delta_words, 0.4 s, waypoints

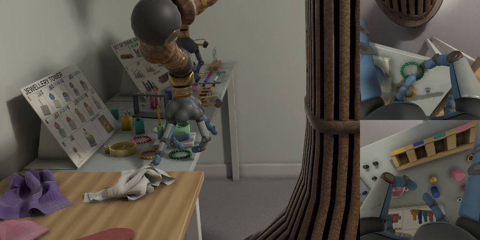R -10 467 2251, 0 100 -1, -96 0 -29, 27, tips 0 -24 163, 146 0 157, 0 23 162, -146 0 157. L -24 543 1463, 0 100 0, 77 0 -64, 38, tips 0 29 163, 146 0 157, 0 -29 163, -145 0 159. Base. Camera 566, -3 29 96, 100 9 0

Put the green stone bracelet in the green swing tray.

R right 10 down 30 away 126 ccw 9 close 1t500500500i500500500m500500500r500500500 L right 0 close 1t500500500i500500500m500500500r499500499 B500500500
